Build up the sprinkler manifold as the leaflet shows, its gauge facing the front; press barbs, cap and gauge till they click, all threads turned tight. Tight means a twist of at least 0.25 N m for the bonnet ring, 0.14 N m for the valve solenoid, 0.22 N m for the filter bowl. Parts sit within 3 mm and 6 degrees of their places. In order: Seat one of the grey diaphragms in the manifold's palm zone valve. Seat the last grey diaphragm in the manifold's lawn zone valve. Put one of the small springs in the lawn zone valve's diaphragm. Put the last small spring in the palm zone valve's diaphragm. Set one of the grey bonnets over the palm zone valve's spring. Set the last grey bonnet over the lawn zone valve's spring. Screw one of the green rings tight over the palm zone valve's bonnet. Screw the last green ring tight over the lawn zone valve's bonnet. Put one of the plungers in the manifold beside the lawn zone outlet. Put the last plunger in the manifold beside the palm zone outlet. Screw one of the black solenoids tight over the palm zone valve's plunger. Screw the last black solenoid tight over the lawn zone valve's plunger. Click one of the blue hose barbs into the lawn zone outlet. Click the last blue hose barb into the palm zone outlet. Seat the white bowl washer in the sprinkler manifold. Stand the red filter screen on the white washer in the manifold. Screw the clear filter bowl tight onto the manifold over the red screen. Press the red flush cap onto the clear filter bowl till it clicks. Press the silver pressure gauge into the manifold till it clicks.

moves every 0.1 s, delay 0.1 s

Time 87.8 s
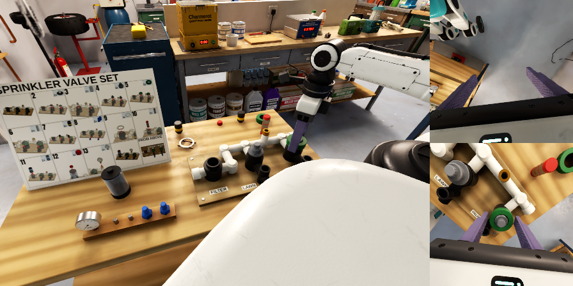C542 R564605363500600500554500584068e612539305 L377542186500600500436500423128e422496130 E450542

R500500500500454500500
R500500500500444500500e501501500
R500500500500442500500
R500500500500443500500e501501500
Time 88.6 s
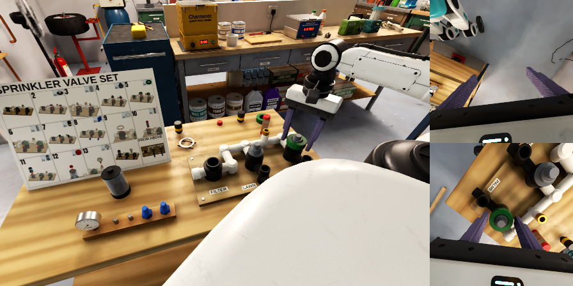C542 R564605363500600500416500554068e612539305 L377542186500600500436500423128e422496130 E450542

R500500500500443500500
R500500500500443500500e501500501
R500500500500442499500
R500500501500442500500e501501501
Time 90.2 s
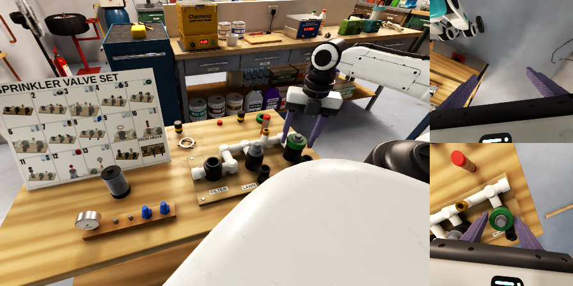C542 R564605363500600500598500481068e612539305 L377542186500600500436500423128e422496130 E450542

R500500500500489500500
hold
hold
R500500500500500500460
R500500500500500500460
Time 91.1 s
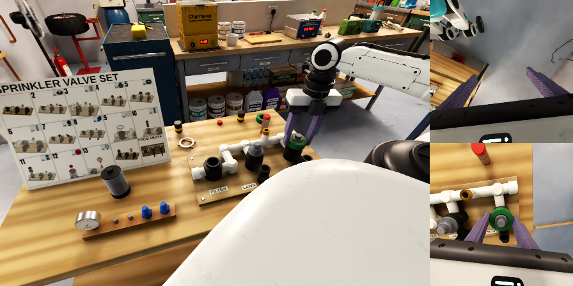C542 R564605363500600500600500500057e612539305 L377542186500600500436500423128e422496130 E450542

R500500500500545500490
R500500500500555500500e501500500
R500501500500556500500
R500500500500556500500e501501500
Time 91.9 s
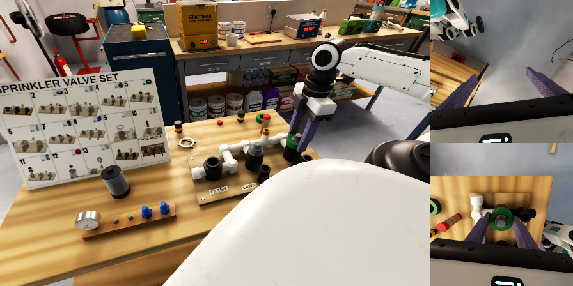C542 R564605363500600500503500400057e612539305 L377542186500600500436500423128e422496130 E450542

R500500500500556500500
R500500500500556500500e501500501
R500500500500556500500
R500500500500556500500e501501501
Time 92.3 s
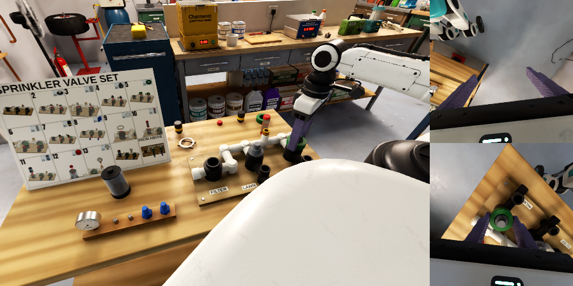C542 R564605363500600500426500433057e612539305 L377542186500600500436500423128e422496130 E450542

R500500500500557500500
R500500500500557501500e501501500
R500500500500556500500
R500501500500556500500e501500500
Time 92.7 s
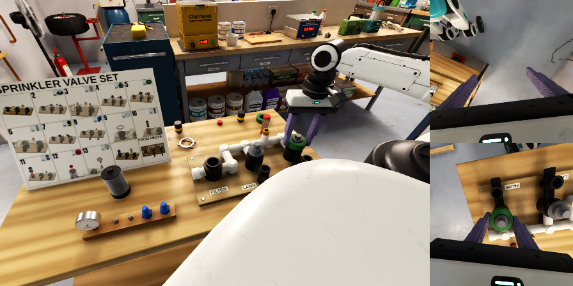C542 R564605363500600500401500513057e612539305 L377542186500600500436500423128e422496130 E450542

R500501500500556501500
R500501500500556501500e501501500
R500501500500556500500
R500501500500557500500e501501500
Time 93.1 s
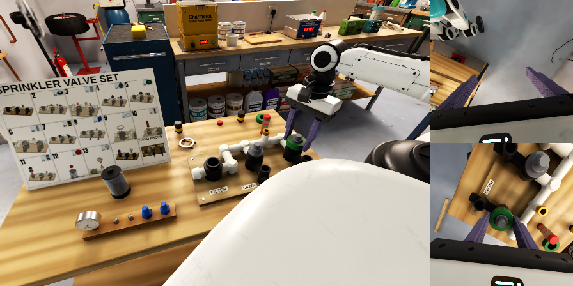C542 R564605363500600500445500583057e612539305 L377542186500600500436500423128e422496130 E450542

R500501500500553501500
R500500500500532500500
R500500500500511500500
hold
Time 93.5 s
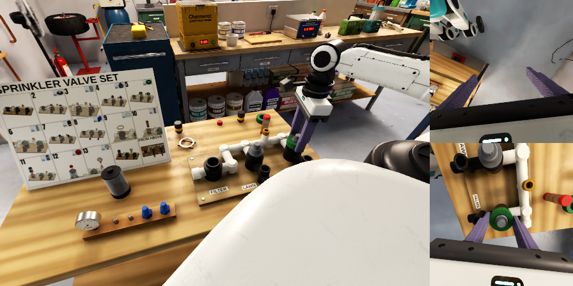C542 R564605363500600500503500600057e612539305 L377542186500600500436500423128e422496130 E450542

hold
R500500500500500500511
hold
hold
hold
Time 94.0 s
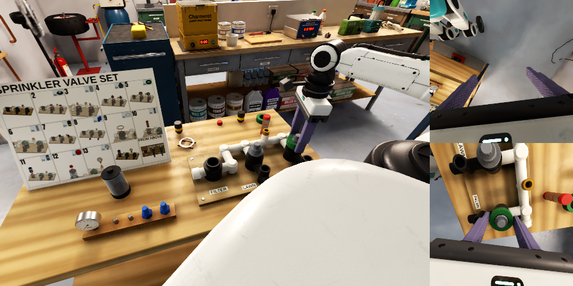C542 R564605363500600500504500600068e612539305 L377542186500600500436500423128e422496130 E450542

R500500500500496500500
R500500500500476500500e501502499
R500500500500454500500
R500500500500445500500e501502500
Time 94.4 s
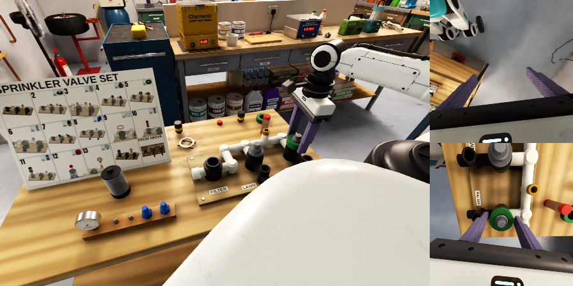C542 R564605363500600500478500598068e612539305 L377542186500600500436500423128e422496130 E450542

R500500500500444500500
R500500500500444500500
R500500500500444500500e501500500
R500500500500444500500
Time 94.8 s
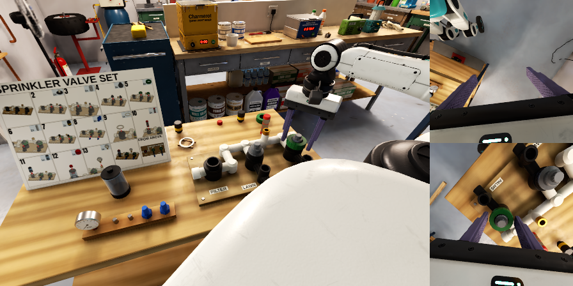C542 R564605363500600500407500537068e612539305 L377542186500600500436500423128e422496130 E450542

R500500500500443500500e501501500
R500500500500443500500
R500500500500444500500e501501500
R500500500500444500500
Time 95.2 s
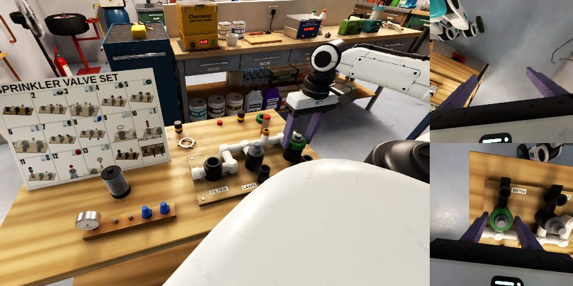C542 R564605363500600500407500463068e612539305 L377542186500600500436500423128e422496130 E450542

R500500500500444500500e501500500
R500500500500444500500
R500500500500444500500e501501500
R500500500501443500500
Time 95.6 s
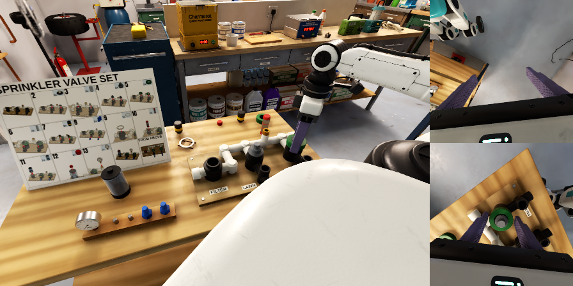C542 R564605363500600499468499405068e612539305 L377542186500600500436500423128e422496130 E450542

R500500500501443500500e501501500
R500500500500444500500
R500500501500444500500e501500501
R500500500500444500500
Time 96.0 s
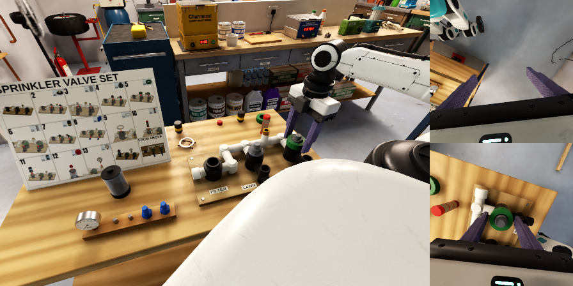C542 R564605363500600500551500414068e612539305 L377542186500600500436500423128e422496130 E450542

R500500500501444500500e501501500
R500500500501444500500
R500500500500448500500e501501500
R500500500500467500500
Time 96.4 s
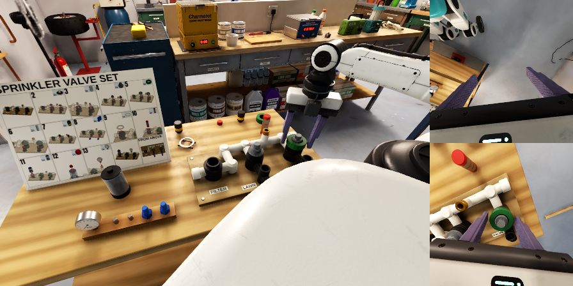C542 R564605363500600500600500492068e612539305 L377542186500600500436500423128e422496130 E450542

hold
hold
hold
R500500500500500500460
R500500500500500500460
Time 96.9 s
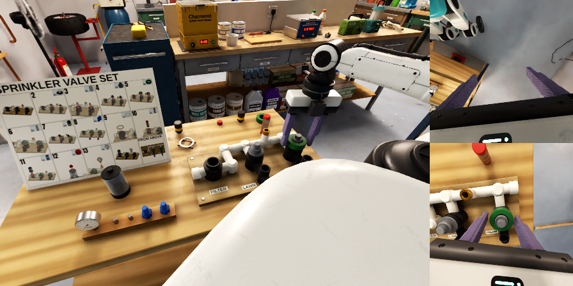C542 R564605363500600500600500502068e612539305 L377542186500600500436500423128e422496130 E450542

R500500500500500500460
R500500500500500500460
R500500500500500500490
R500500500500500500490
R500500500500513500490
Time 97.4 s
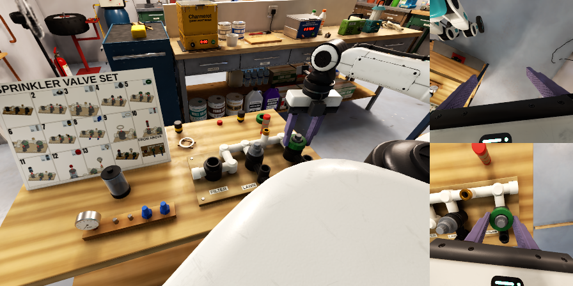C542 R564605363500600500600500502057e612539305 L377542186500600500436500423128e422496130 E450542

R500501500500536500500
R500501500500551500500e500501501
R500501500500556500500
R500501500500556500500e501501500
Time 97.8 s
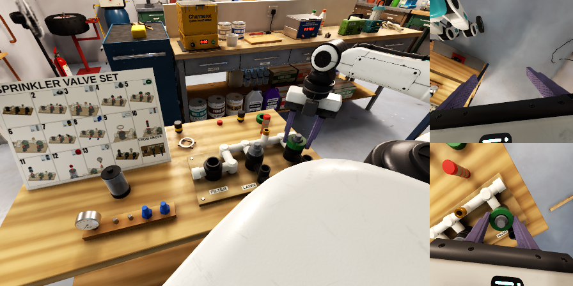C542 R564605363500600500585500447057e612539305 L377542186500600500436500423128e422496130 E450542

R500501500500556500500
R500501500500556500500e501501500
R500501500500556500500
R500501500500557500500e501500500
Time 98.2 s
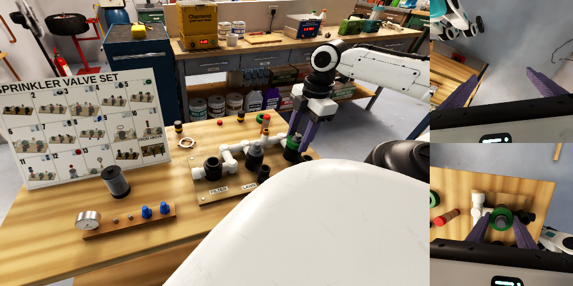C542 R564605363500600500504500400057e612539305 L377542186500600500436500423128e422496130 E450542

R500501500500557500500
R500501500500556501500e501501500
R500501500500556501500
R500501500500556500500e501501500
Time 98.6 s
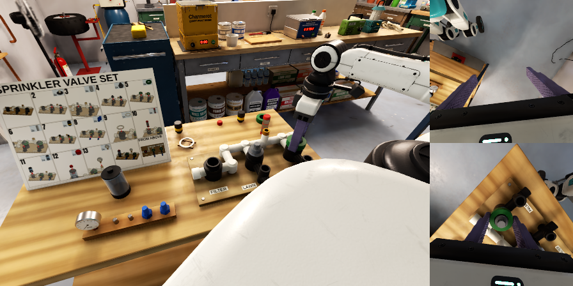C542 R564606363500600500434500424057e612539305 L377542186500600500436500423128e422496130 E450542

R500501500500556500500
R500501500500556501500e501500500
R500501500500557500500
R500501500500557500500e501501500
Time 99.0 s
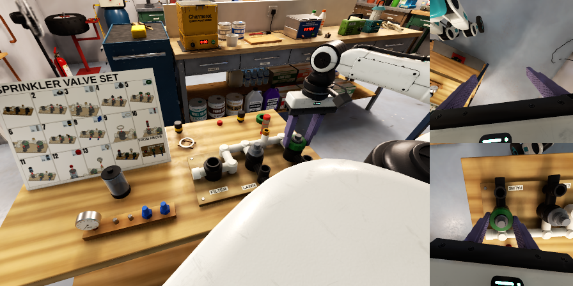C542 R564606363500600500401500512057e612539305 L377542186500600500436500423128e422496130 E450542

R500501500500556501500
R500501500500556500500e501501500
R500501500500556500500
R500501500500556501500e501501499
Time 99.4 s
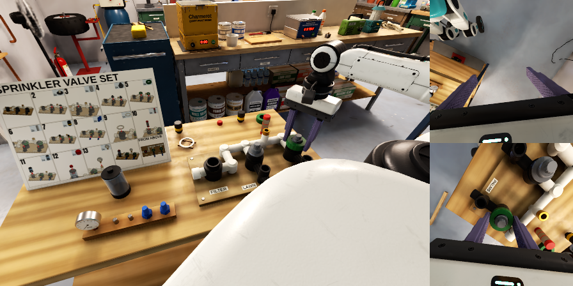C542 R564606363500600500436500576057e612539305 L377542186500600500436500423128e422496130 E450542

R500501500500557500500
R500501500500544500500
R500500500500520500500
R500500500500505500500
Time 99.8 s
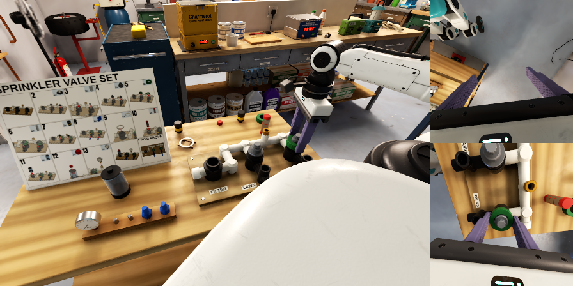C542 R564606363500600500501500600057e612539305 L377542186500600500436500423128e422496130 E450542

hold
hold
R500500500500500500511
hold
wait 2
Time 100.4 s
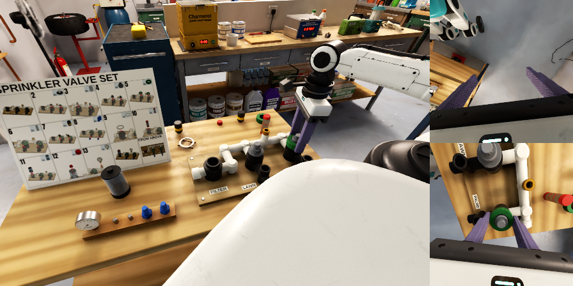C542 R564606363500600500503500600057e612538305 L377542186500600500436500423128e422496130 E450542

hold
hold
R500500500500487500500e501504500
R500500500500464500500
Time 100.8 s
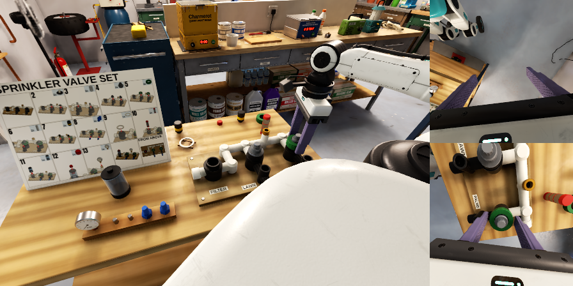C542 R564606363500600500494500600068e612539305 L377542186500600500436500423128e422496130 E450542

R500500500500449500500
R500500500500444500500e501500500
R500500500500443500500
R500500500500444500500e501501500
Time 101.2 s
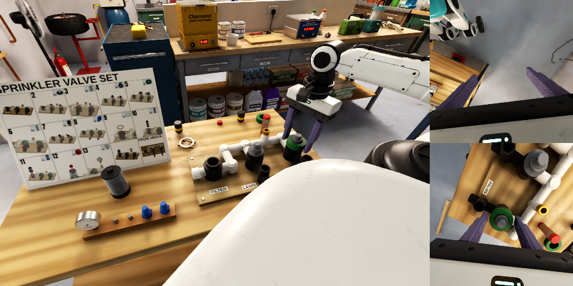C542 R564606363500600500423500564068e612539305 L377542186500600500436500423128e422496130 E450542

R500500500500444500500
R500500500500444500500e501500500
R500500500500444500500
R500500500500444500500e501501500
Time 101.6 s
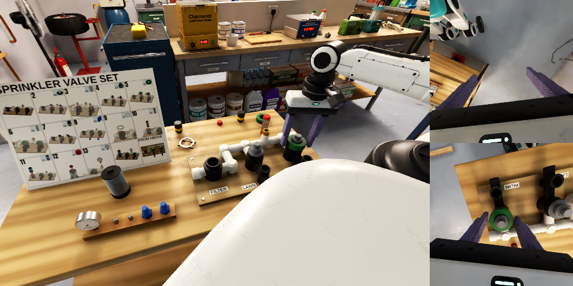C542 R564606363500600500401500483068e612539305 L377542186500600500436500423128e422496130 E450542

R500500500500444500500
R500500500500444500500e501501500
R500500500500444500500
R500500501500444500500e501500500
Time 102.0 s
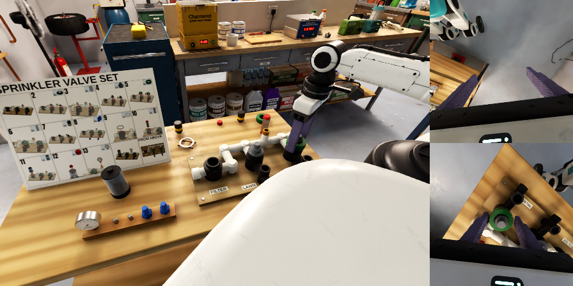C542 R564606363500600500440500420068e612539305 L377542186500600500436500423128e422496130 E450542

R500500500500444500500
R500500500501444500500e501501500
R500500500501443500500
R500500500500444500500e501501500
